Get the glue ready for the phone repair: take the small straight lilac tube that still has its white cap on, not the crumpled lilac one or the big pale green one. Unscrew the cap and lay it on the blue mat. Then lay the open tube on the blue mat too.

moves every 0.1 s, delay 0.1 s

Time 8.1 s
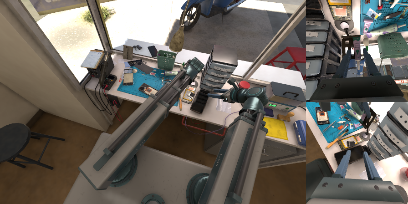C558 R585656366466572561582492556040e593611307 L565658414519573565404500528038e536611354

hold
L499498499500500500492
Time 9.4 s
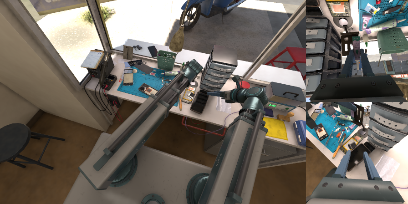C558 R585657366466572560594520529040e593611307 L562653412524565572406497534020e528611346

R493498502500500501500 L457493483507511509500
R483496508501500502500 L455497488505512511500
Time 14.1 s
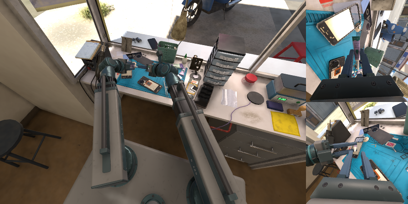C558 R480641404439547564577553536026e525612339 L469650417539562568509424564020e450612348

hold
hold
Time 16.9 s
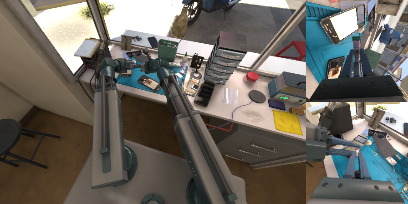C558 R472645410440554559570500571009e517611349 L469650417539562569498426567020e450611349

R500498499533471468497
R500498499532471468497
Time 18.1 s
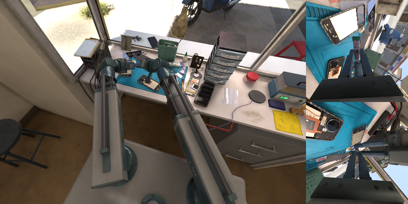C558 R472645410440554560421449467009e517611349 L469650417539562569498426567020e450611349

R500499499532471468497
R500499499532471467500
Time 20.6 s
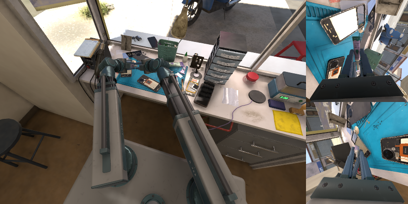C558 R471645410440554559506577436017e517611349 L469650417539561569498426567020e450611349

R501498499468529533500
R500498499468528532500
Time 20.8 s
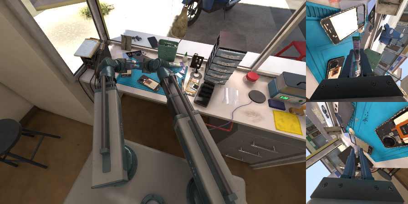C558 R472645410440554559473556422017e517611349 L469650417539561569498426567020e450611349

R500499499468529532500
R500499499468529532500
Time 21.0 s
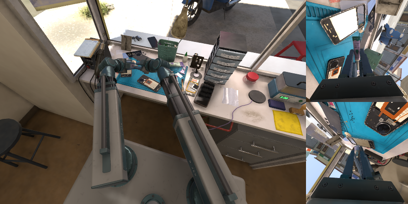C558 R471645410440554559445526421017e517611349 L469650417539561569498426567020e450611349

R500498499468529532500
R501498499468529533500
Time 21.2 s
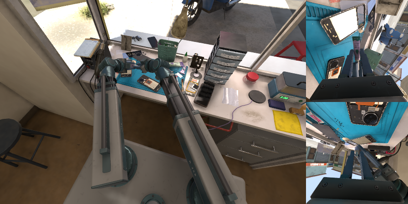C558 R471645410440554559426491433017e517611349 L469650417539561569498426567020e450611349

R501498499468528532500
R500499499468529532500
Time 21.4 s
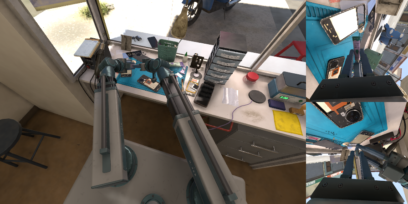C558 R472645410440554559420458457017e517611349 L469650417539561569498426567020e450611349

R500499499468529532500
R500498499468529532500
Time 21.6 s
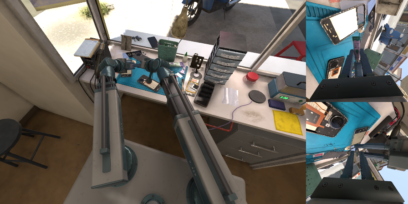C558 R471645410440554559427433488017e517611349 L469650417539561569498426567020e450611349

R501498499468529533500
R501498499468529532500
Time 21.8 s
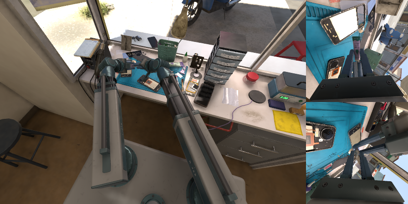C558 R471645410440554559447418521017e517611349 L469650417539561569498426567020e450611349

R501498499468528532500
R500498499468529533500
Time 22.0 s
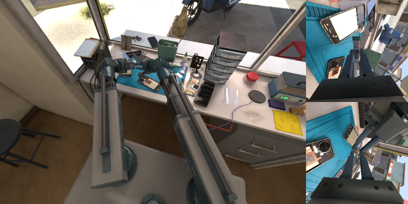C558 R472645410440554559476417551017e517611349 L469650417539561569498426567020e450611349

R500498499468529532500
R500498499468529532500
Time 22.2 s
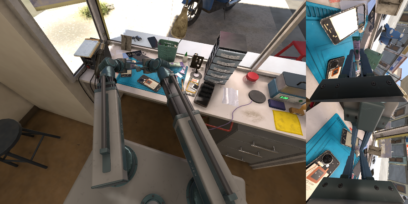C558 R471645410440554559508430571017e517611349 L469650417539561569498426567020e450611349

R500498499468529532500
R500498499468529532500
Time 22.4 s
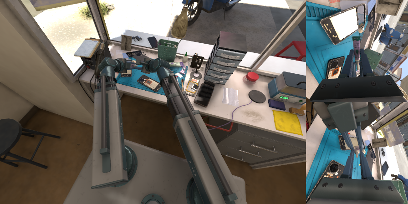C558 R471645410440554559539455580017e517611349 L469650417539561569498426567020e450611349

R501498499468529533500
R501498499468529532500
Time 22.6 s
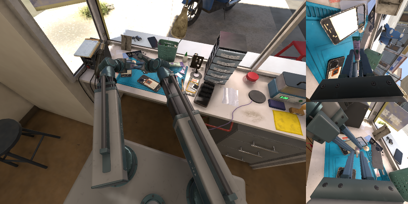C558 R471645410440554559564488576017e517611349 L469650417539561569498426567020e450611349

R500499499468529532500
R500498499471527530500
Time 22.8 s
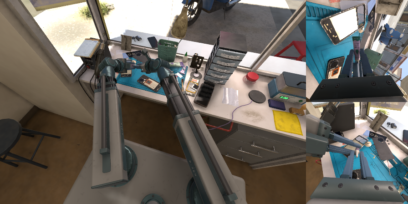C558 R471645410440554559578523558017e517611349 L469650417539561569498426567020e450611349

R501498499482516518500
R501499499494505506500
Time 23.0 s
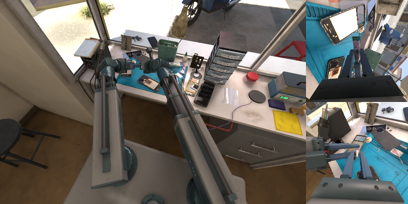C558 R472645410440554559580543542017e517611349 L469650417539561569498426567020e450611349

R500499499499501501500
R500498499500500500493
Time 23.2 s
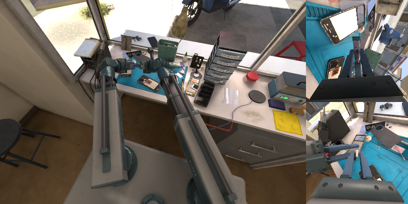C558 R471645410440554559580544541017e517611349 L469650417539561569498426567020e450611349

hold
R501498499500500500493
hold
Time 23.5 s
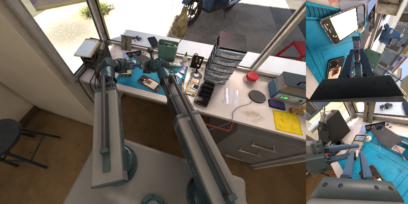C558 R472645410440554559580544541017e517611349 L469650417539561569498426567020e450611349

R500499499500500500495
R500499499500500500496
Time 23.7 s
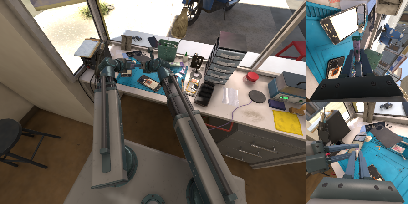C558 R472645410440554559580544541009e517611349 L469650417539561569498426567020e450611349

hold
hold
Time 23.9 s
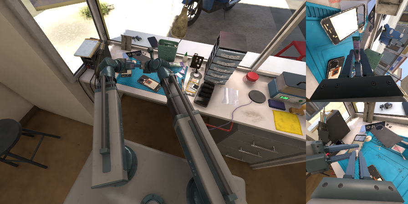C558 R472645410440554559580544541008e517611349 L469650417539562569498426567020e450611349

R500498499501500500497
R501498498
R502497497503499499500 L501498499500501501500
